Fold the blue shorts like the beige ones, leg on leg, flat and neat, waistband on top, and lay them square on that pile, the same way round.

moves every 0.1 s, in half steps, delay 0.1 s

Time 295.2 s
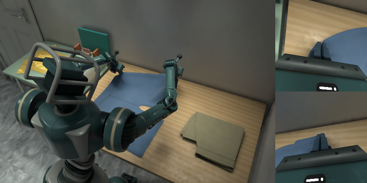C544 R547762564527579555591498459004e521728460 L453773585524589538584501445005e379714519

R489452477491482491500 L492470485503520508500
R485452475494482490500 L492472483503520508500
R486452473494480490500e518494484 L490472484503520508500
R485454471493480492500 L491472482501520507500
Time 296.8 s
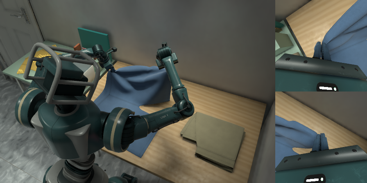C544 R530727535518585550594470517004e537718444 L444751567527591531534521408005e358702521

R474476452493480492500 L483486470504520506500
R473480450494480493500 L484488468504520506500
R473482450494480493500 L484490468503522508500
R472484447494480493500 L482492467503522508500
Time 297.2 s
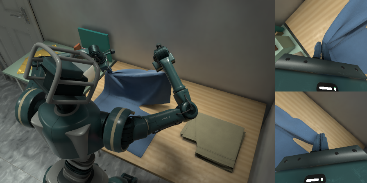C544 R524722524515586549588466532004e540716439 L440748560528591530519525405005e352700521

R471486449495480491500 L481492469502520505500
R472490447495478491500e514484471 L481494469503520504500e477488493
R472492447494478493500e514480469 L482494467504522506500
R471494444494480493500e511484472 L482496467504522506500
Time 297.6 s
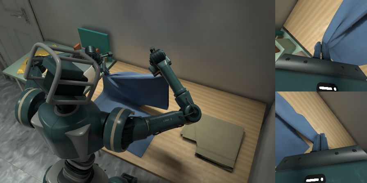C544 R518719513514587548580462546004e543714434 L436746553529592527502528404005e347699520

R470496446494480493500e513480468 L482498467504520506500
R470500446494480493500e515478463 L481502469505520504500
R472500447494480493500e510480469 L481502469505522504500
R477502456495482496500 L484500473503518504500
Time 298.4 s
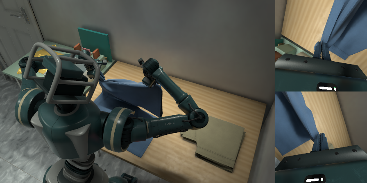C544 R507719494509588546563459566004e547708422 L430746542529592524476532408005e339697517

hold
R500500500
hold
L500500500
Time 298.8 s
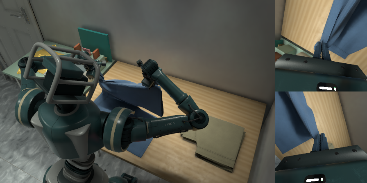C544 R506719492509589545561459568004e548708421 L429746540529593524473532409005e338697517

hold
hold
hold
hold
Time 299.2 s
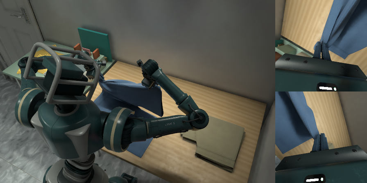C544 R506719492509589545561459568004e548708421 L429746540529593524473532409005e338697517

hold
R501500498500498500500
hold
hold
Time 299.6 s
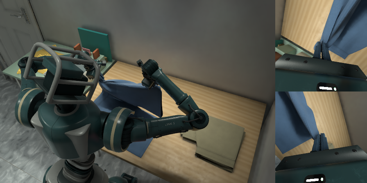C544 R506719492509589545560459568004e548708421 L429746540529593524473532409005e338697517

hold
hold
hold
R502498501 L500500500
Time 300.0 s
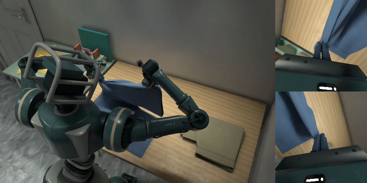C544 R506719492508589545560459569004e548708421 L429746540529593524473532409005e338697517

R504498500 L504500502 B499501500
R507500499 L505500503500502500500 B498502501
R509500500 L508500502 B498503501
R513498501500502500500 L513500501 B497505502
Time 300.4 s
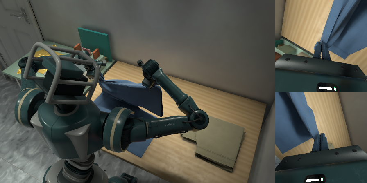C544 R506719492508589545560459569004e547708420 L430746540530593524473532409005e338697517

R517498501 L518500504 B496506502
R518500500 L518500504502502501500 B496506503
R521500499 L521500503 B495507503
R524500500498502499500 L526500506 B494508503
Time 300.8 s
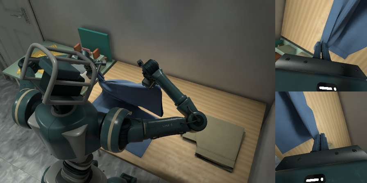C544 R506719492508589546560459568004e545708418 L430746540530592524473532409005e338697517

R526498501 L526500506 B493510503
R529498500501502498500 L529498505500502500500 B493510504
R531500499 L532500506 B493511504
R533500500 L534500507500502500500 B492511505
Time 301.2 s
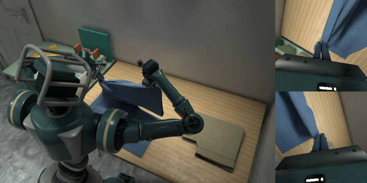C544 R506719492509589545561459568004e541708415 L430746540529593524473532409005e338697516

R533498500498502499500 L537500506502504501500 B492512505
R533498500 L537498506 B491513505
R537500502500502500500 L538500509 B491513505
R538500500 L540500510500502500500 B490513505
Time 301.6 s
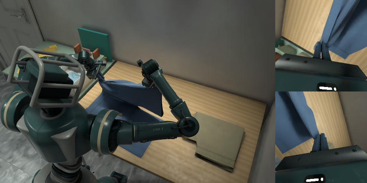C544 R506719492509589545560459569004e535707411 L430746540529593524472532409005e338697515

R539498501501502498500 L540498508 B490514505
R539498501 L541498506 B490514505
R538498500498502499500 L540500508503502499500 B491514505
R539500501498502499500 L542500509503504499500 B491514505
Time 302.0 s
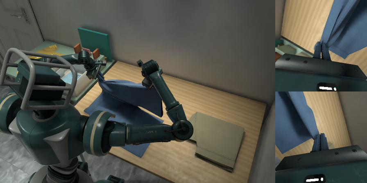C544 R506719492508589546560459568004e529707407 L430746540529593524473532409005e339698513

R539500501500502500500 L542500509 B490514506
R539500501501502498500 L540498508500502500500 B490514506
R538498500501502498500 L539498505500502500500 B491513505
R538500500 L539500507 B491513505
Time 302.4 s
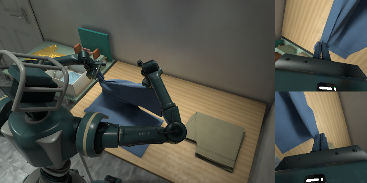C544 R506719492508589545560459569004e522706404 L429746540530592524473532409005e339698510

R537500502500502500500 L538500509502502501500 B491513505
R533498500 L536498508 B491512505
R530498501498502499500 L532498506500502500500 B492511504
R530500501498502499500 L532500506500502500500 B493511504
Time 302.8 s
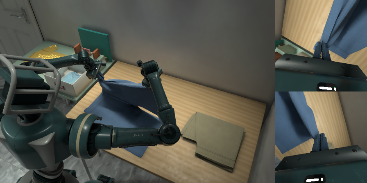C544 R506719491508589546560459569004e516706402 L429746540529592524473532409005e340698506

R527500499 L530502507 B494510504
R524500500501502498500 L526500506502502501500 B494509503
R524500500 L524500505 B494508503
R522500499 L522498504500502500500 B494507503
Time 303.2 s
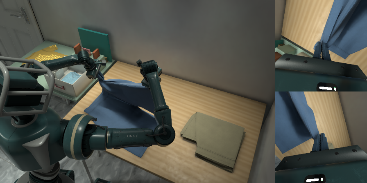C544 R506719492509589545560459568004e511706401 L429746540529593524473532409005e342698502

R518498500 L518500504 B495506503
R516500499 L514500502 B497506502
R512500499500502500500 L512500503 B498505501
R509500500 L508500502 B498503501
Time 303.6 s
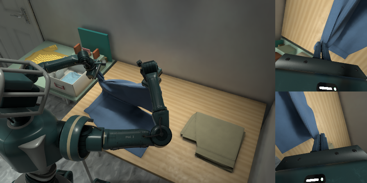C544 R506719491508589546560459569004e508706400 L429746540530593523473532409005e342699499

L505500503
B499501500
R502500501
hold
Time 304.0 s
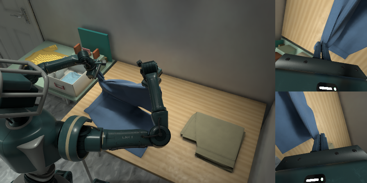C544 R506719491509589546561459568004e507706400 L430746540529593524473532409005e343699498

hold
hold
R500500500 L500500500
hold
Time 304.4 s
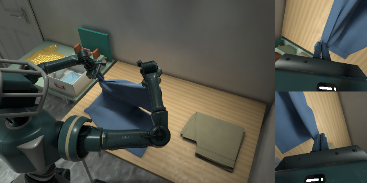C544 R506719491509589546561459568004e506706400 L429746540530593524473532409005e343699498

hold
hold
hold
hold
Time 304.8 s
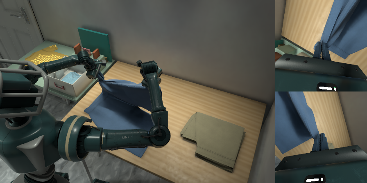C544 R506720491509589546561459568004e506706400 L429746540529593524473532409005e343699498

hold
hold
hold
hold
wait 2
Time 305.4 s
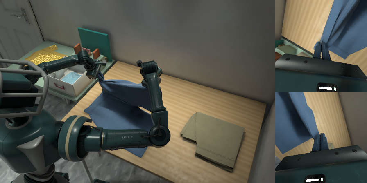C544 R506720491509589546561459568004e506706400 L429746540529593524473532409005e343699498

hold
R491502481499490497500 L496502489503510499500
R484506464499480497500 L492504479504522500500
R477508454500476496500 L487506472504526500500
R474512452500474496500 L485508471503528499500
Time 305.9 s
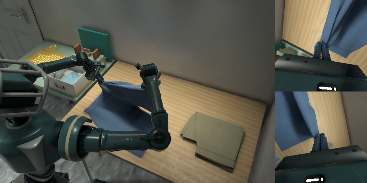C544 R504721486506589546554458573004e506705395 L429747537532592523464534413005e340699499

R473514454500472496500 L484510473503528499500
R473516454500472496500 L484510473505526498500
R473518454502472496500 L484510473505526498500
R475520455502472496500 L484512473505528498500
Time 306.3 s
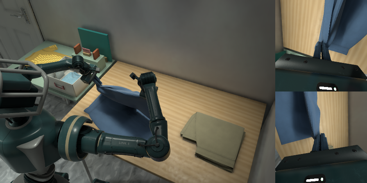C544 R498724477500588547537456582004e505699382 L426749531538591519448537423005e332701501

R477522456502472496500 L486514473505528498500
R477522456503472495500 L485514475506526496500
R477524456503474495500 L485516475506526496500
R476526458504474495500 L485516475508526497500
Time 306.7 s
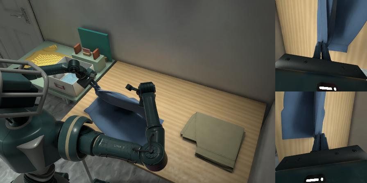C544 R493729468493587549519453586004e500691368 L423752525543589514435542436005e325704502

R478528458504472495500 L487518476508526497500
R479530459504472495500 L486518478508526497500
R480532462504474495500 L488520479508526497500
R481532465505474494500 L488520479509526495500
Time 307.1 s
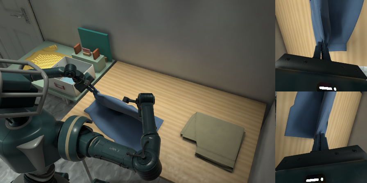C544 R488735460486585550501449586004e494687359 L420755520548587511426547452005e319707502

R481534465505474494500e479500470 L488522479509526495500
R480536466507474494500e480506473 L489522481509526495500
R482538467507474494500 L491522482511526494500
R484538468507474494500 L491522482511526494500
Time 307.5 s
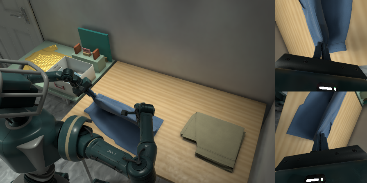C544 R484743453479583551483445582004e490686352 L418760516553585507420552470005e314711502

R485538471507474494500 L490522484510524494500
R486540473507474494500 L492524485510524494490
R486542473509474495500 L492526485511524494500
R486542473510476494500 L493526486512524493500
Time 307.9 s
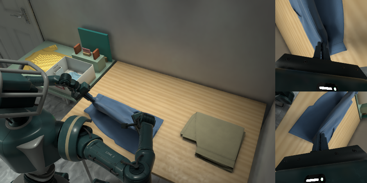C544 R480752447473581552466442574004e486687347 L416765512558582503419557489004e310715501

R489542477510476494500 L493526488512524493500
R490544480510476494500 L492526489512524493500
R491546482509478495500 L494526490510520494500
R492546483507484494500 L496526489509516495500
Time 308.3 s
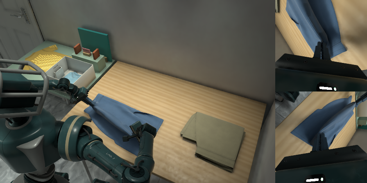C544 R477761442466578553452438561004e485690345 L415771509562578499422562508004e306719500

R494546484504490497500 L495526491506510496500
R493542486501496498500 L496526494
R495526491 L497518496
hold
